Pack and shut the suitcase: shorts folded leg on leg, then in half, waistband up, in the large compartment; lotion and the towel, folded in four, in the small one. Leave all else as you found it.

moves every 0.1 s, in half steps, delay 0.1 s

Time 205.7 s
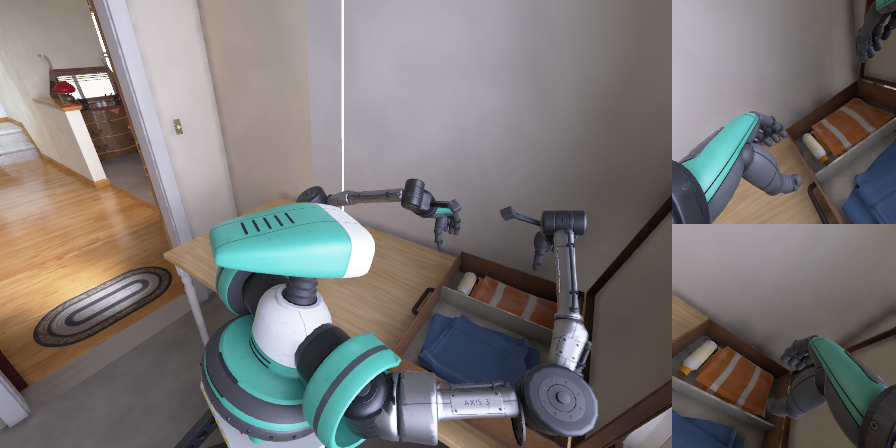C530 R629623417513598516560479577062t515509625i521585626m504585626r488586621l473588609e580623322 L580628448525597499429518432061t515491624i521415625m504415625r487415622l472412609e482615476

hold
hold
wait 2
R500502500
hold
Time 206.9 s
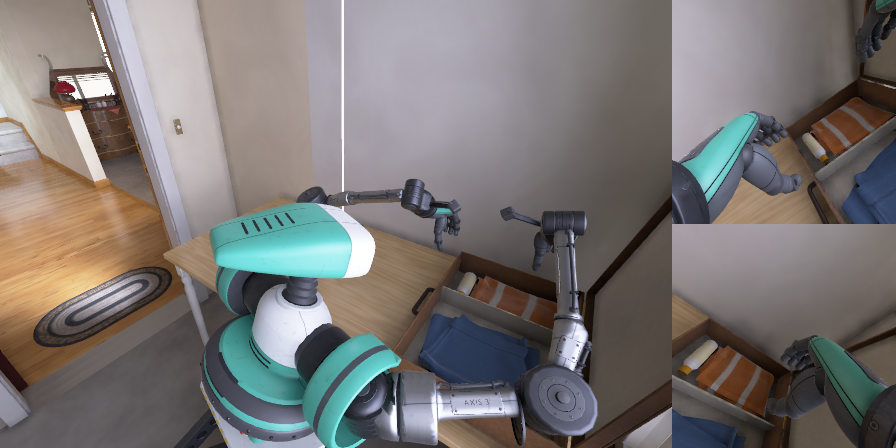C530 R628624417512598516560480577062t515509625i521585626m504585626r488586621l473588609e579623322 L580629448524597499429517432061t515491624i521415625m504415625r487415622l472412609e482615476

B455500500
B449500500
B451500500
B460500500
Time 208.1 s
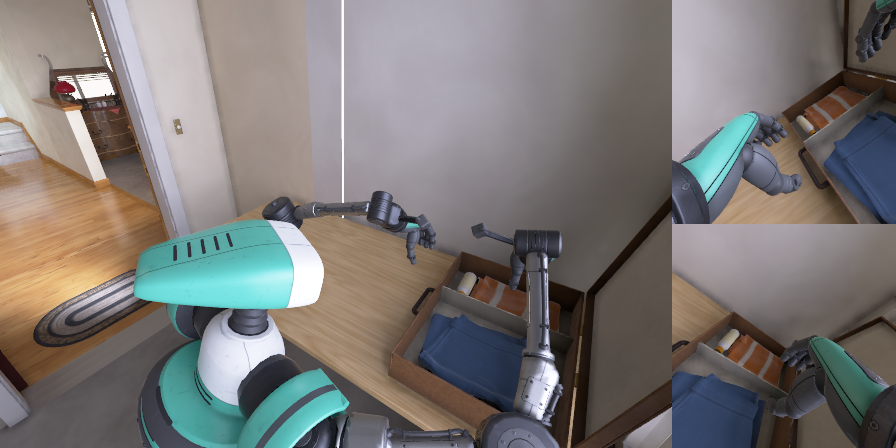C530 R605623399513598516560479577062t515509625i521585626m504586626r488586621l473588609e556623304 L556628430525597499429518432061t515491624i521415625m504415625r487415622l472412609e459615458

hold
hold
hold
hold
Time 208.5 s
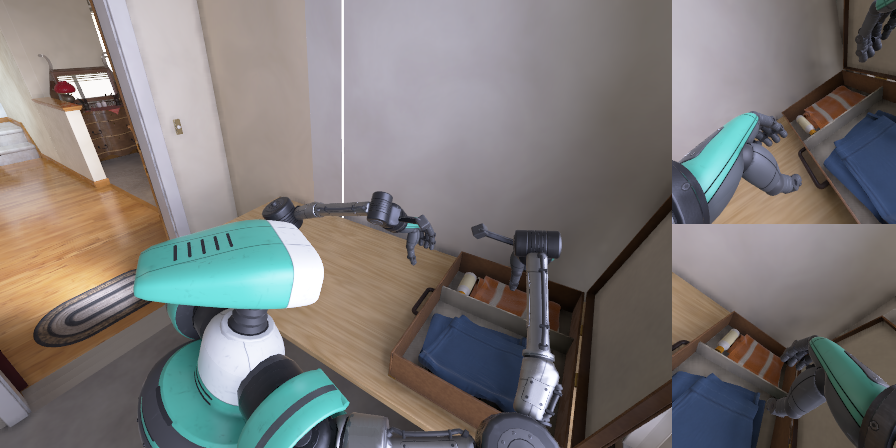C530 R605624399513598516560479577062t515509625i521585626m504586626r488586621l473588609e556623304 L557629430525597499429517432061t515491624i521415625m504415625r487415622l472412609e459615458

R498490500 L498490498
R498478498e499496508 L498480498e505502495
R496466497500500498500e496488509 L496468497500500498500e505498493
R494458497e493476507 L496456497e502486488
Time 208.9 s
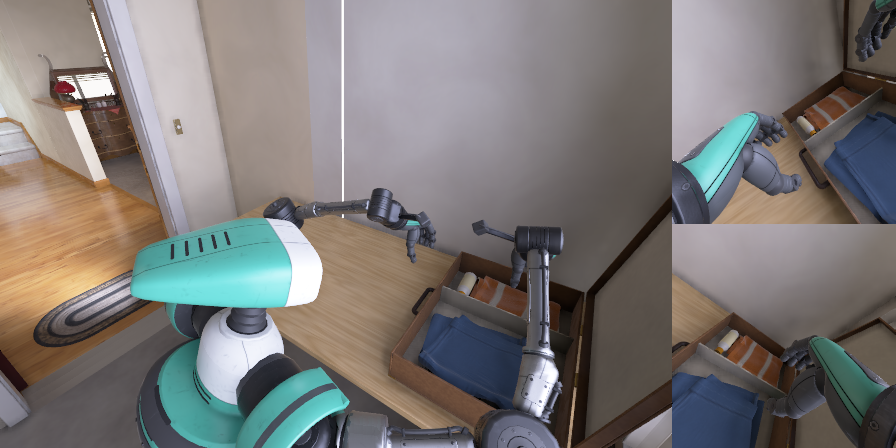C530 R605620399513598516560479577062t515509625i521585626m504586626r488586621l473588609e556623305 L556625430525597499429517432061t515491624i521415625m504415625r487415622l472412609e460615457

R494456497e492472511 L496454499e502482486
R498452500e490468512 L500452500e503476484
R500464500500500500500e490468508 L500464500e498476486
R500460500e489462506 L500460500e497470485
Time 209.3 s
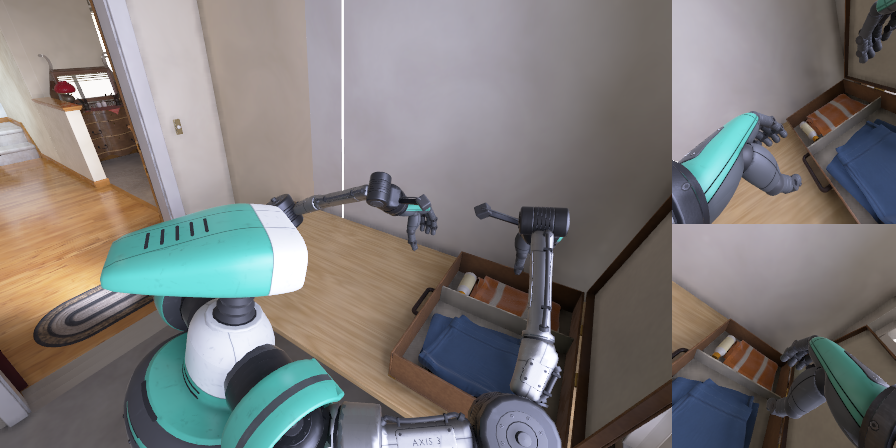C530 R604610398514598517560478577062t515509625i521585626m504586626r488586621l473588609e554616307 L556615430525597499429518432061t515491624i521415625m504415625r487415622l472412609e460611454

R500458500e487460506 L498460498502500498500e494468487
R498460500e487460506 L498462500e494468487
R500458500e487458506 L500458500500500500500e495464485
R500460500e487458506 L500458500e495464485
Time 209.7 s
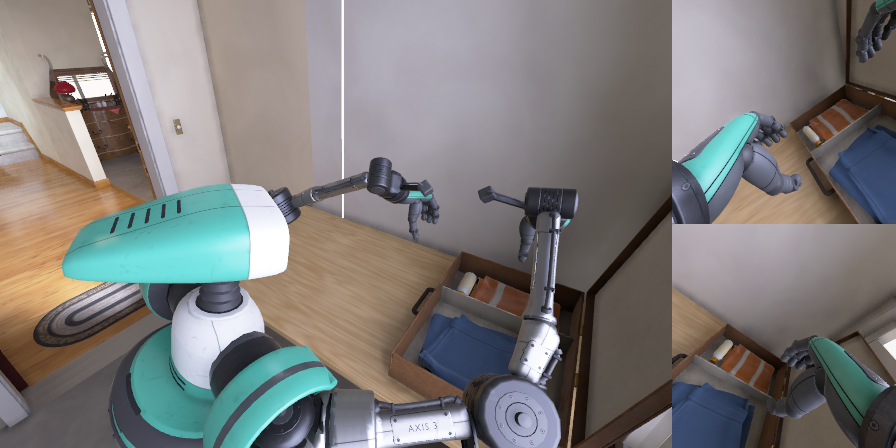C530 R604601398514598517560478577062t515509625i521585626m504586626r488586621l473588609e552608309 L556606430526597500429519432061t515491624i521415625m504415625r487415622l472412609e459604451

R500458500e487458506 L500456500e495464485
R500458500e487458506 L500458500e495464485
R500460500e487458506 L500460500e495464485
R500458500e487456506 L500458500e495462485
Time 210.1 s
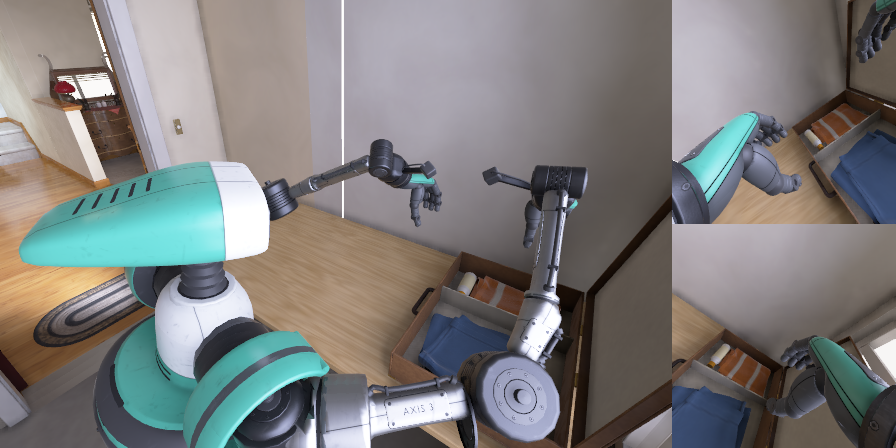C530 R604592398513598517560478577062t515509625i521585626m504586626r488586621l473588609e549598310 L556597430525597500429518432061t515491624i521415625m504415625r487415622l472412609e458595448

R500456502e486456508 L500458500e497462485
R500460500e488456508 L502458500e497464485
R500456500e488456508 L502456500e497462485
R502458500e488456508 L500458500e498464486
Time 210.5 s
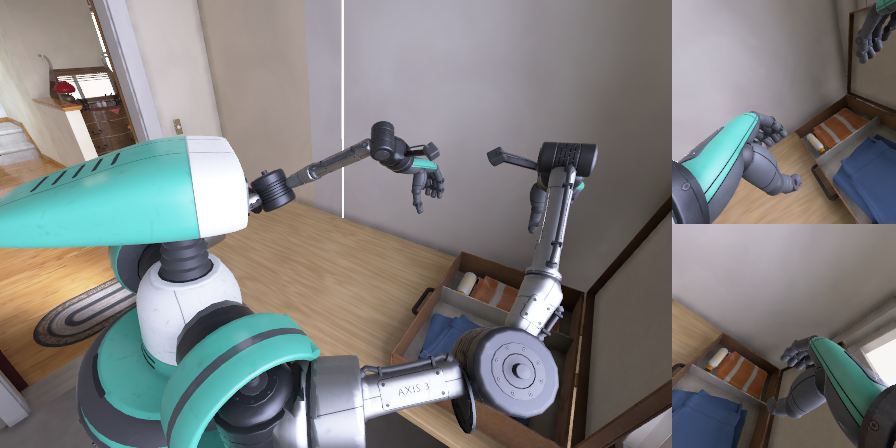C530 R604583398513598517560479577062t515509625i521585626m504586626r488586621l473588609e546588312 L556588430525597500429518432061t515491624i521415625m504415625r487415622l472412609e457587445

R500458502e488456510 L500458502e498466486
R500458502e488458510 L500458502e498464486
R502458500500500500500e488456510 L500458500e498464486
R500458500e488456510 L500458500e500466486
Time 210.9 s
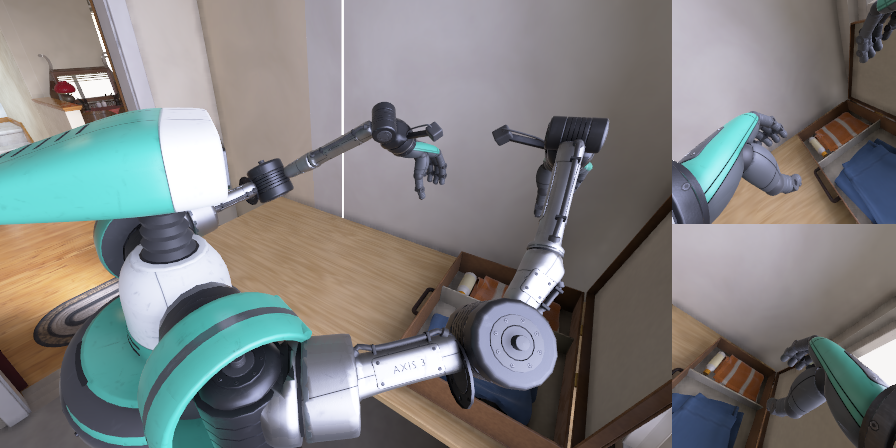C530 R605573398513598517560478577062t515509625i521585626m504586626r488586621l473588609e544579314 L556579430525597500429518432061t515491624i521415625m504415625r487415622l472412609e457579442

R500460500e490458510 L502458500e501466484
R500464502e490460510 L502464500e500470486
R502472500e491466506 L502472500498500500500e500476488
R502480500500500500500e495478507 L500482502e502490490
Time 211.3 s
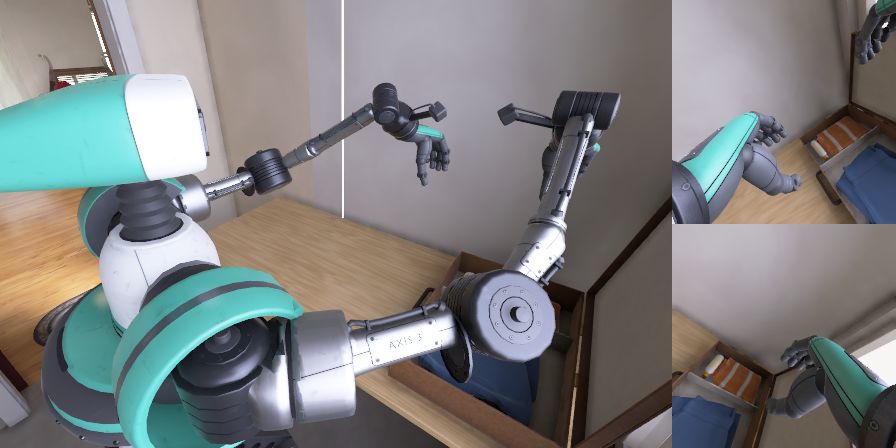C530 R605565399513598517560479577062t515509625i521585626m504586626r488586621l473588609e541570316 L556570430525597500429518432061t515491624i521415625m504415625r487415622l472412609e457572438

Re496494509 L500490502e508502491
Le507508493
R502498502500500500500
L500496500
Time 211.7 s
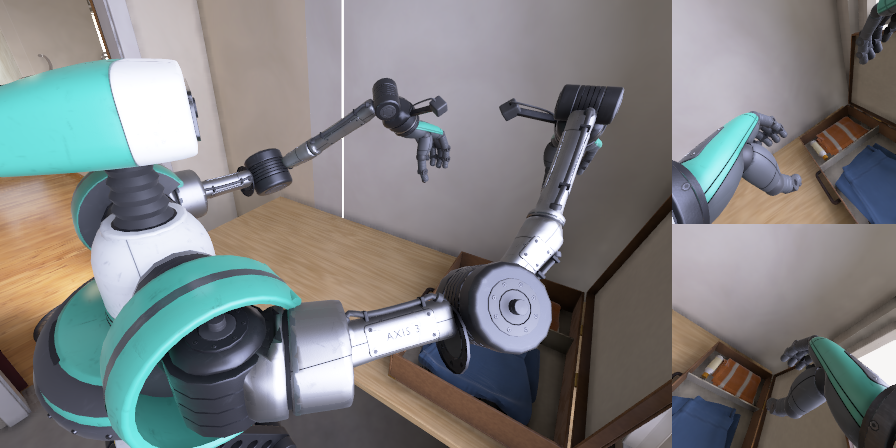C530 R605564399513598517560479577062t515509625i521585626m504586626r488586621l473588609e540568317 L556569430525597499429517432061t515491624i521415625m504415625r487415622l472412609e457571436

hold
hold
R503494492504506501500 L491496506
R512492488508510501500r500499500 L483498515
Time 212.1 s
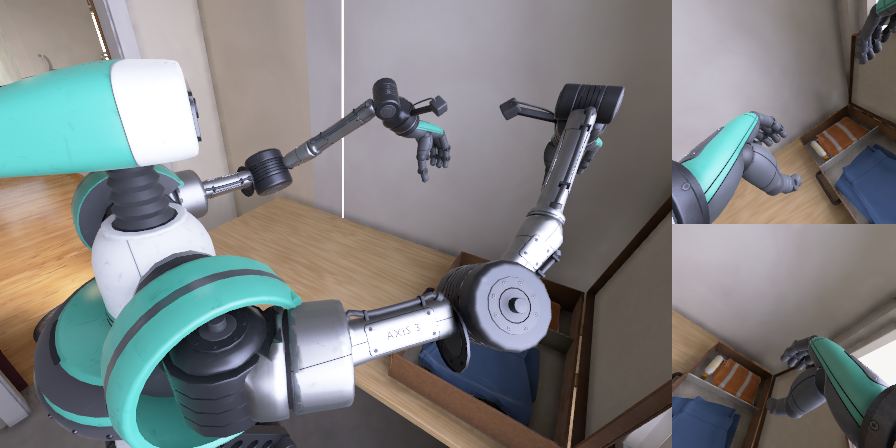C530 R605564399513598517560479577062t515509625i521585626m504586626r488586621l473588609e540567318 L556569430525597499429518432061t515491624i521415625m504415625r487415622l472412609e457572436

R524490482514516502500i500499500m500499500 L473500524
R528490479518522503500i499500500l500499500 L466500531
R530490477518524503500t501504500i500498500 L462502534
R531490475520524503500t500501500i500499500m500499500r500499500 L462502534
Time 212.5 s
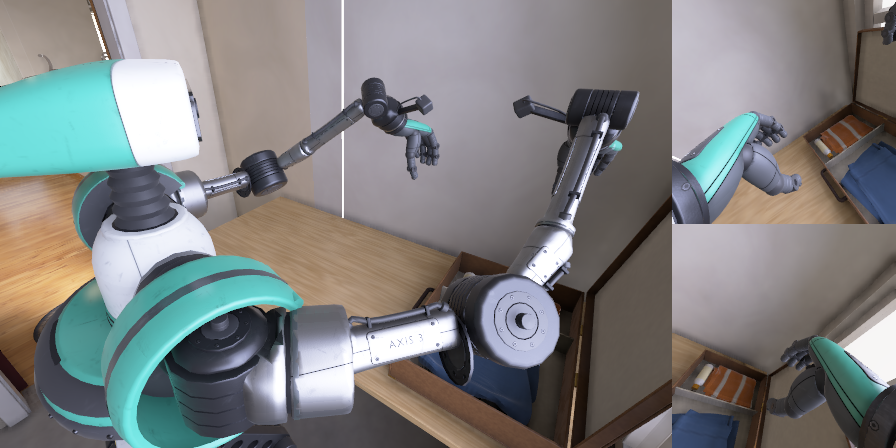C530 R611562395514596525570472566061t515509625i521585626m504585626r488585621l473587610e541569314 L550569436525597499429518432061t515491624i521415625m504415625r487415622l472412609e453574441

R531490475520524503500t500503500i500498500m500498500 L462502534
R530490477518524503500t500499500i500499500m500499500 L462502534
R531490475518524501500l500499500 L461502536
R530492477520524502500t500500499m500499500r500499500 L461504536
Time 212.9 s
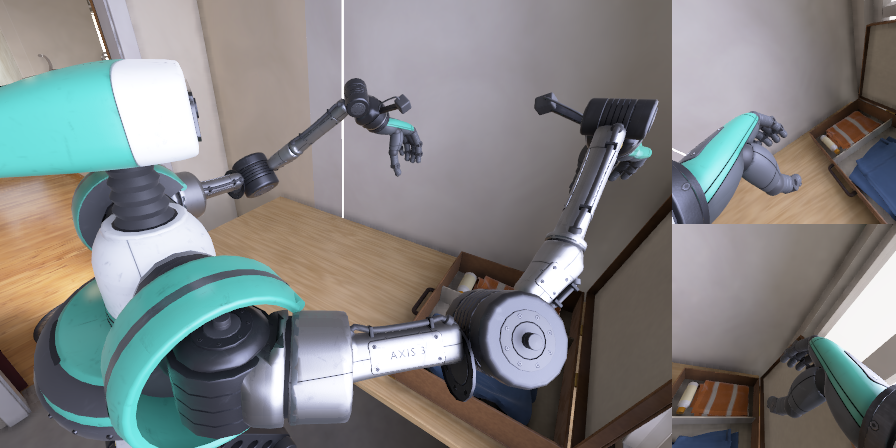C530 R618560390517592536581466547058t515511625i521583626m504583626r488584621l473586609e542572311 L542570444525597499429518432061t515491624i521415625m504415625r487415622l472412609e446577447

R530494477520524503500 L459504535
R530492477518524503500t500501500i500499500r500499500l500499500 L459504535
R529492477518524503500 L459504535e464502522
R529496477520524502500i500500499r500499500 L459506535
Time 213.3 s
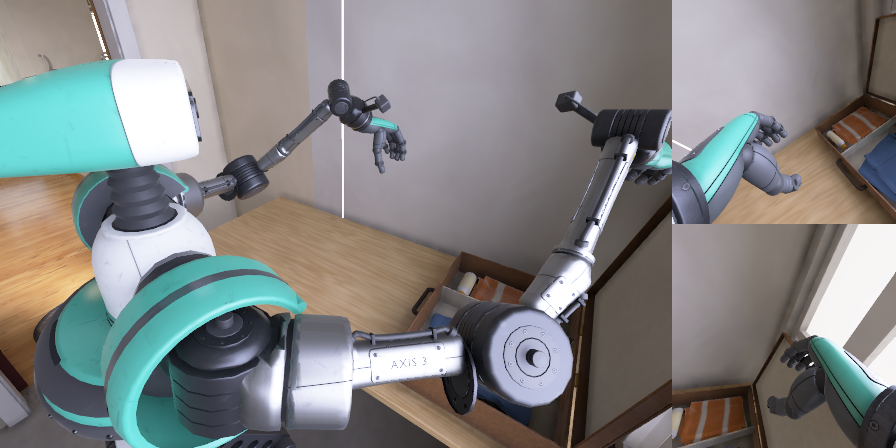C530 R625558385522586545589463527057t515511624i521583626m504583626r488584621l473585610e542574308 L533571451525597499429518432061t515491624i521415625m504415625r487415622l472412609e439580451

R529496475520524502500i500499500m500499500 L459506535
R529494475518524503500r500498500l500499500 L459508535
R529496477518524503500t500505499i500497500m500498499 L457508535
R529498477518524503500t500502500i500498500 L457508537
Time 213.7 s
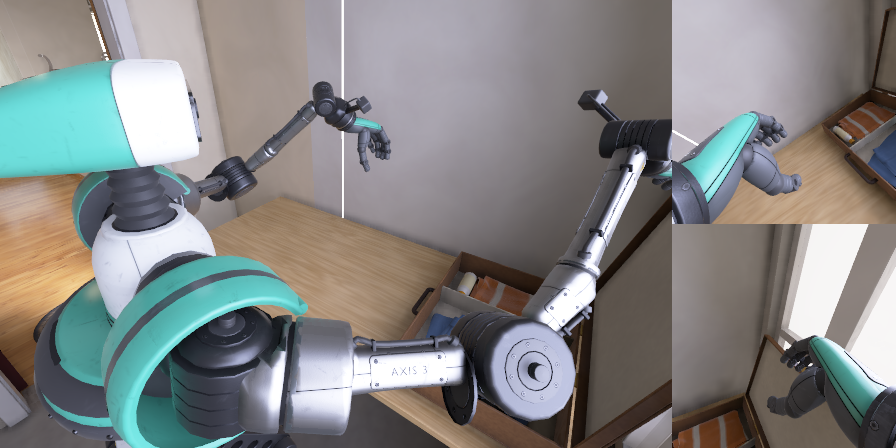C530 R631557380529580553593463505056t515512624i521582625m504582626r488582621l473584610e542576306 L525573459525597499429518432061t515491624i521415625m504415625r487415622l472412609e430583456

R529498477520524503500t500504500i500498500m500498500 L455508537
R529498477520526503500t500500501m500500501r500499500l500499500 L453510536
R529500477518526503500t500499500 L451510538
R529502477518524501500t500499500m500499500r500499500 L451512538
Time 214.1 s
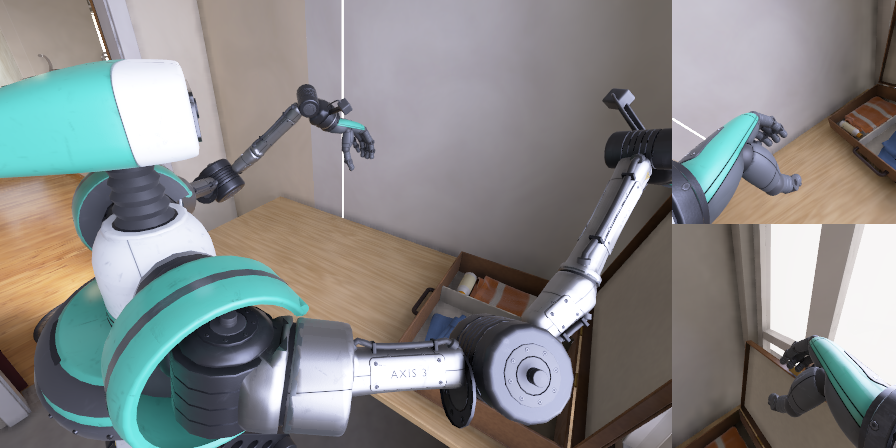C530 R638557375538572558592466482050t515515625i521579625m504580626r488581621l473583610e542577306 L515575467525597499429517432061t515491624i521415625m504415625r487415622l472412609e420585459

R529504477518524501500r500499500 L451514538502498502500
R529504475520524503500t500501500r500498500l500499500 L451516538502496502500
R529504475520524503500i500499500m500499500r500499500 L451516538500496500500e440502504
R527506476518524503500i500499500r500499500 L448520540500496500500e435498503
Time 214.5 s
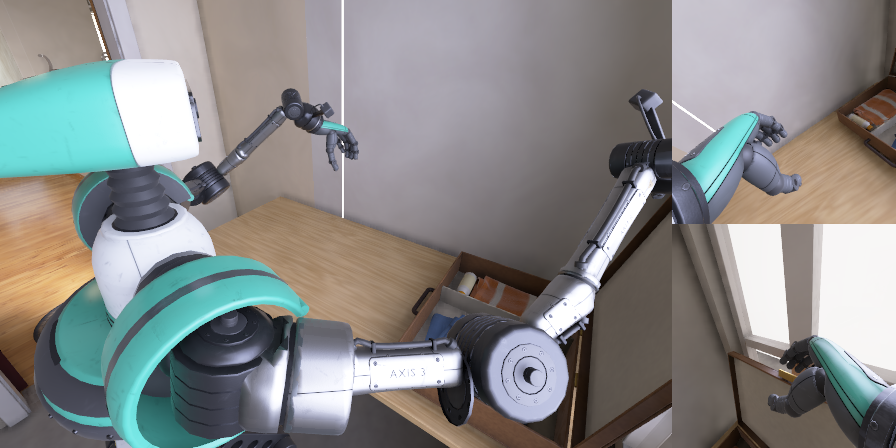C530 R645557370547565560588472462050t515514625i521579625m504579626r488580621l473582610e542578307 L504579476524597500430517431061t515491624i521415625m504415625r487415622l472412609e408588460

R527508476518524501500t500505500i500497500m500498500l500499500 L446522539500494500500e437500499
R527510476518524501500t500502500i500499500r500498500 L446526539500492500500
R529512477520524503500t500504500i500498500m500498500l500499500 L446526541500490500500
R529516475520524503500t500500499i500499500m500499500 L446530543500490500500
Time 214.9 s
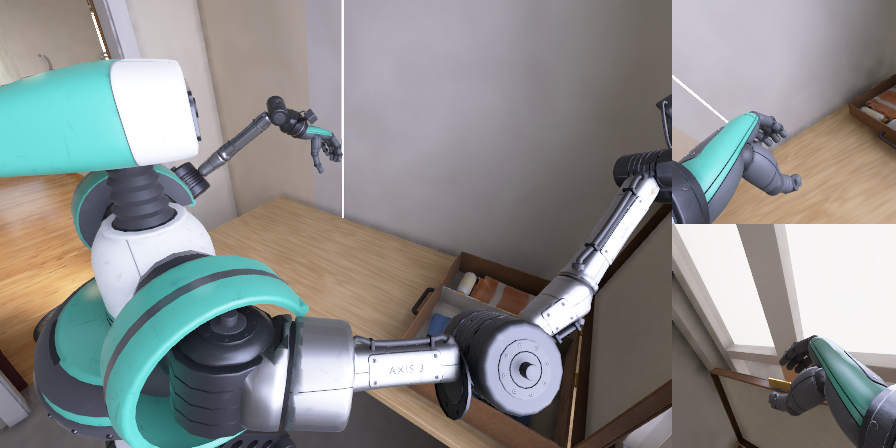C530 R651559365556557560580480443045t515517625i521577625m504578626r488578621l473581610e541578308 L492584485525597501434518427061t515491624i521415625m504415625r487415622l472412609e394588460

R527520474518524503500t500499500l500498500 L443534545500488500500
R525522476518524503500t500499500r500499500 L444534543500488500500
R519516483514518502500 L456528533500490500500
R512510490508512501500 L472518521500492502500
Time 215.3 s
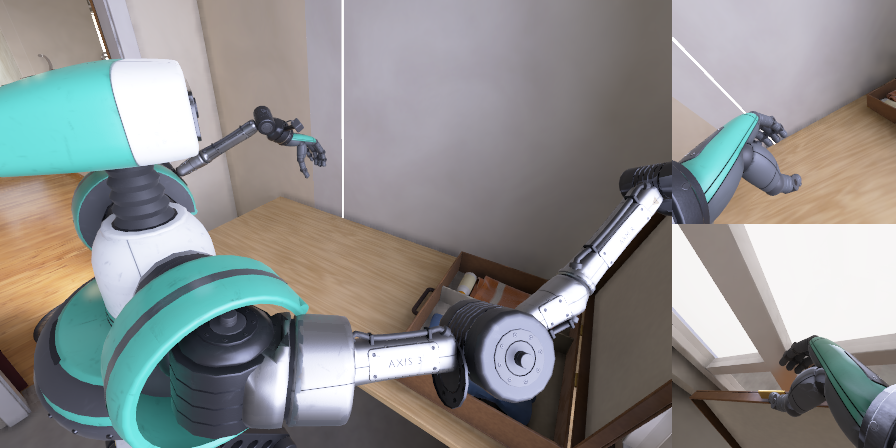C530 R657563360565551557569491428045t515517624i521576625m504577625r488577621l473579610e541578312 L480591494525597503440518422061t515491624i521415625m504415625r487415622l472412609e379586458

R505504495 L486508510
hold
L500500498500500500500
hold
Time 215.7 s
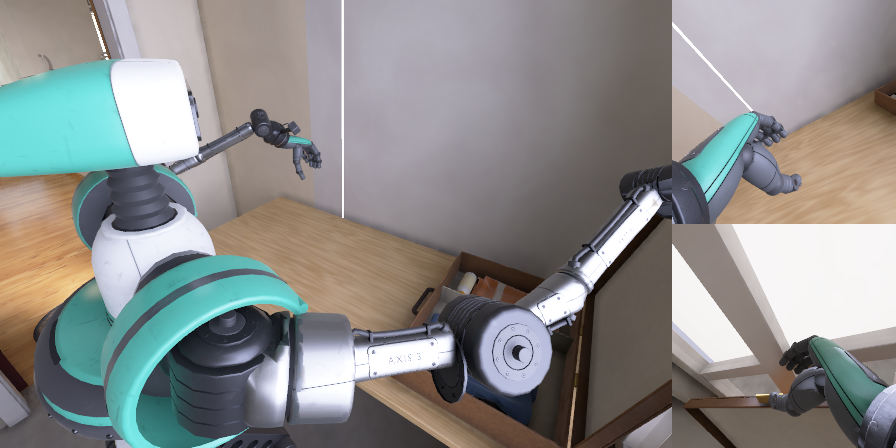C530 R658564359567550555567493426045t515517624i521576625m504577625r488577621l473579610e541577313 L478593496524597504442518420061t515491624i521415625m504415625r487415622l472412609e375584456

hold
hold
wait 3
R502502502t500502500i500499500m500499500r500499500l500499500
R503508505t500508499i500496499m500497499r500496500l500496500
